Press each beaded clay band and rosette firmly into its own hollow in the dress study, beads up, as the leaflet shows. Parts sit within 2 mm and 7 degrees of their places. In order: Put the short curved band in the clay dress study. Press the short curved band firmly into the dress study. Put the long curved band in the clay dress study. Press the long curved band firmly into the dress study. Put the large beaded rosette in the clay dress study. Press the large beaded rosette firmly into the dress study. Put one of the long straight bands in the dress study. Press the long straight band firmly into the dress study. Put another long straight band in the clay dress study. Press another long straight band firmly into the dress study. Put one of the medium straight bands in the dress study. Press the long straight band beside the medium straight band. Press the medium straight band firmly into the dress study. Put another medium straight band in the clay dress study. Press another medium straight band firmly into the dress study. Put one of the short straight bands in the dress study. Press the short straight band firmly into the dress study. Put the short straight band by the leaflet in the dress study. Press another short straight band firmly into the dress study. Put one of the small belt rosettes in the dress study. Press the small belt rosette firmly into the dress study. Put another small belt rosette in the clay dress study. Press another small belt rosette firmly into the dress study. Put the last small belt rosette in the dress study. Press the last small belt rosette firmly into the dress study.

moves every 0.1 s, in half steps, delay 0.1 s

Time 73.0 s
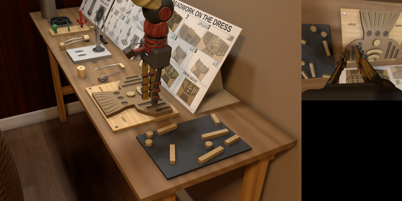C532 R505626457495599509450490586023e439491407

R564496407493492495500
R564498408493492495500
R564498407493494495500
R564496407493494497500
R564496408493494497500
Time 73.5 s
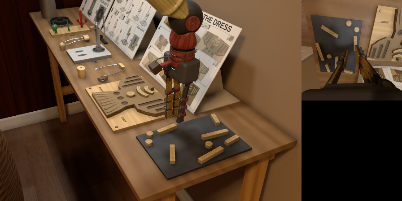C532 R523626433498600505444495583023e447492398

R559500414495494497500
R553502423495496497500
R543506433495496497500
R531514452
R518522470
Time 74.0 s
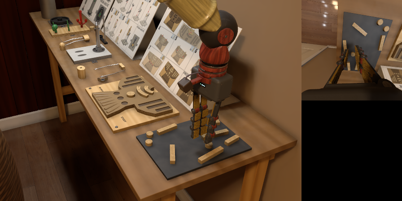C532 R538627411499600501440499580023e456496390

R507520486
R501514496
R498506500
Re488530501
hold
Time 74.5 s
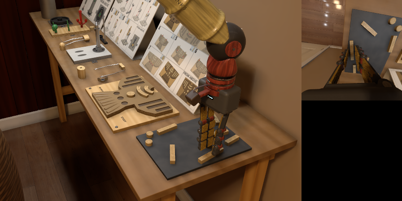C532 R541632407499600500440500580023e459500389

Re492520500
hold
hold
hold
hold
hold
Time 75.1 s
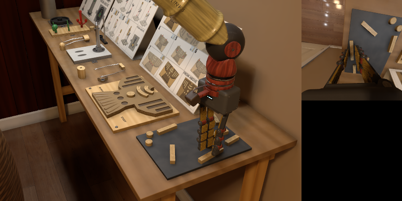C532 R541633407500600500440500580023e458502388

hold
hold
R494494501
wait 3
R496506499500498500500
R496514499
R494518499
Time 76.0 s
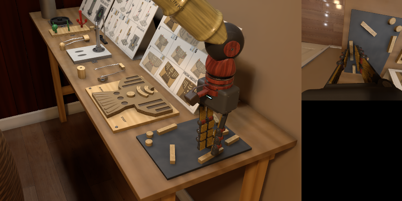C532 R541632408500600500439500580023e458502388

R496514499
R498510498
R498504500
R498500500
Re498512500
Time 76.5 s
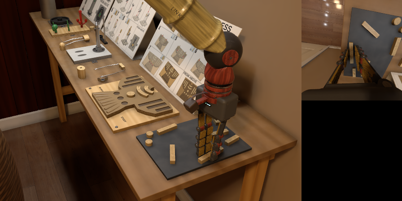C532 R541637407499600500439500579023e459504389

R498496498500500498477
hold
hold
R496496501
hold
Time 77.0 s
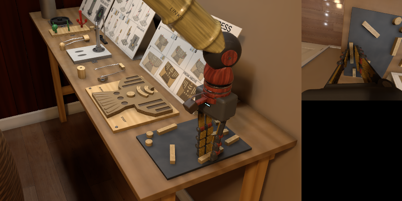C532 R541637407500600500439500579019e458505389

hold
hold
hold
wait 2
R498480500
R497460503
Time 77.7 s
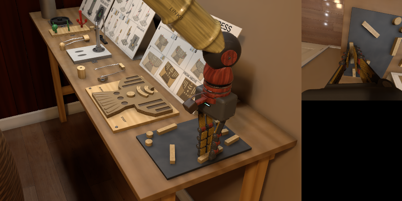C532 R540637407500600500439500579012e458505389

R486440521500502500500
R470438543500504502500
R455452567500506500500
R446474583500506500500
R440490591500508502500
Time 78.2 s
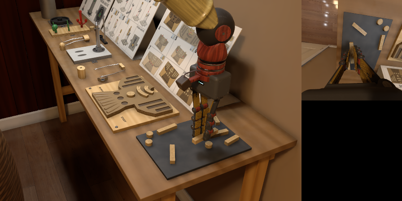C532 R537626413500600500440500580012e452496391

R440494593500510502500
R440496593500510502500
R440496593500508500500
R440496591502508500500
R440496591502510502500
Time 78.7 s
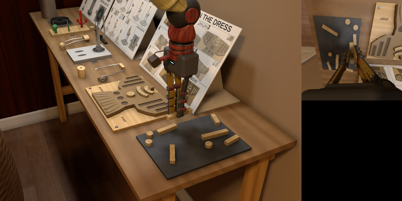C532 R520624440500600499447501585012e444493402

R441498588502510502500
R447498585502508500500
R453500576502506500500
R459502564
R469508546500502502500
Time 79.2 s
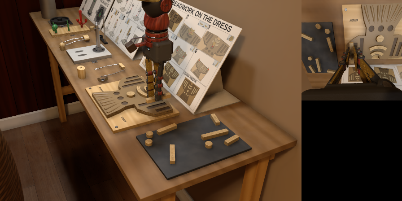C532 R506625462501600500454501589012e437492412

R480514529
R489516515
R497512503
hold
R499498496
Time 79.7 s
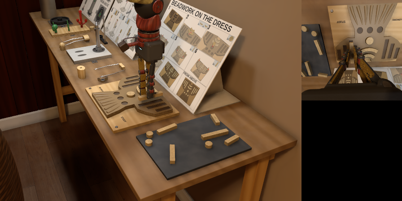C532 R501629470500600500455500589012e437495417

hold
hold
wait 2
R502498498
hold
hold
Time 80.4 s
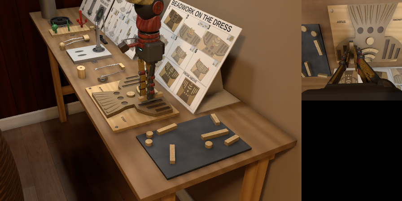C532 R501629470500600500455500589012e437495417

hold
Re495518497
hold
hold
hold
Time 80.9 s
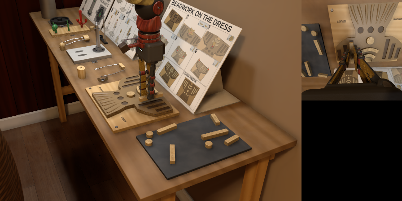C532 R501629470500600500455500589012e437496416

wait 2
R497502497500502500500
R495510497
R495514497
R498512498
R500508498
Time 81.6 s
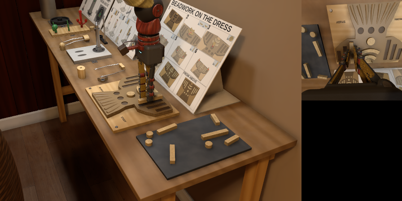C532 R501631469500600500455500590012e437497417

R500504498
R500502498
hold
Re500512500
hold
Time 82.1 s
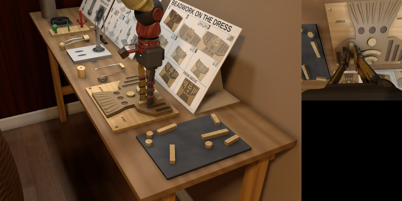C532 R501633469500600500455500590012e438498417

hold
R500498498
hold
hold
R498496498502500500510
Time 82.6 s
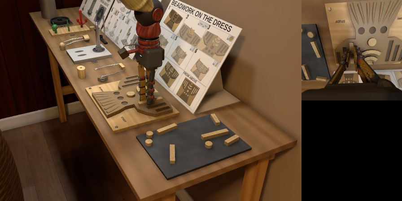C532 R501634469500600500455500590012e437499417

R498496498502500500506
hold
hold
hold
hold
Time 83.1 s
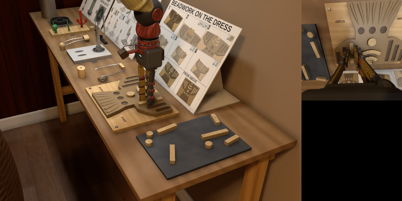C532 R501634469500600501455500590016e437498417

R500492498
R500482498
R500478500502500502500
R499482506507500505500
R501488512513500505500
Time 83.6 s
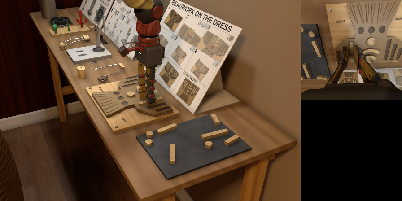C532 R501631470500600501455499589018e437497416

R503492516518500508500
R503496512516500509500
R502500508511502506500
R499504504507500503500
R496506501
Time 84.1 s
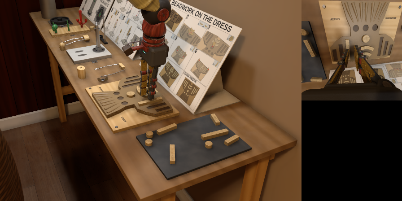C532 R501630473494599512456486589018e439497414

R498506498
R497506497
R497506497
R497508497
hold
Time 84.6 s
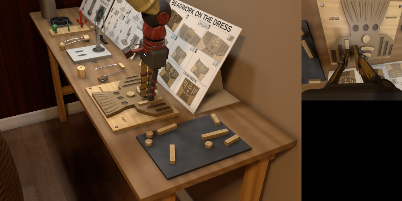C532 R501632473493599514456484588018e440498414

hold
hold
R496498501
R497488503
R498480500
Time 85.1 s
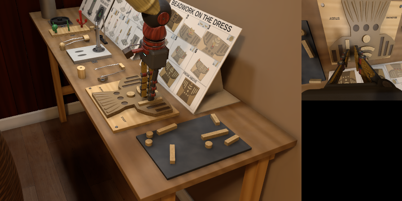C532 R501632473493599514456485588018e440498414

R498476498
hold
R498492498
hold
hold
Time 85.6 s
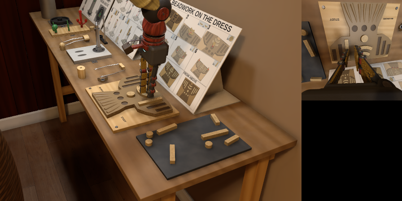C532 R501629473493599514456484588018e439496414

R510490488500500500505
R525482474500502498500
R549482453498502498500
R568488434493502497500
R582494423491504498500
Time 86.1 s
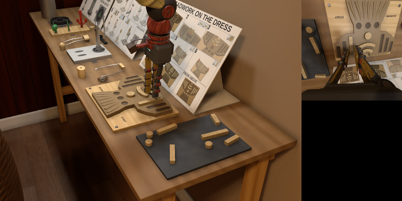C532 R507626469494599513457485589018e441496411

R583498421491504496500
R585498418491504496500
R583498419491504496500
R583496421490506494500
R580498424490504494500
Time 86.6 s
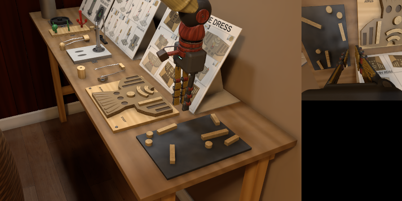C532 R527626450496600507459492591023e452500405

R571502432493504495500
R561508442495502495500
R544516458495502497500
R527520472
R512520487
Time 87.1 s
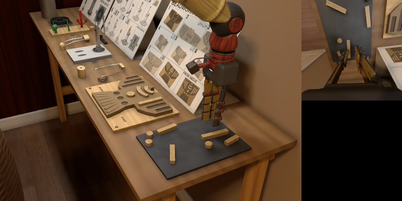C532 R547628432499600501462499593023e462506400

R501516496
hold
R496498499500500498500
R498496498
hold
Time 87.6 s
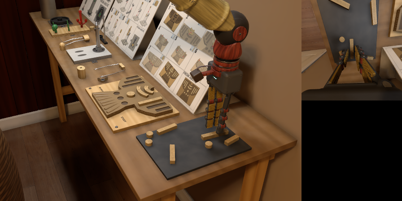C532 R549632430499600500463499593023e464509400

hold
hold
R496494501
R495494503
hold
hold
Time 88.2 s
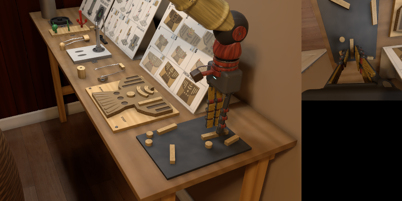C532 R549632430500600500463500593023e464509400

hold
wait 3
R498504498
R498514498
R496518499
R496516501
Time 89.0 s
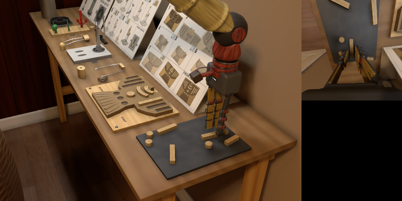C532 R549633431500600500463500593023e464510400

R496510501
R498506498
R498500498
hold
R496496501500500500477
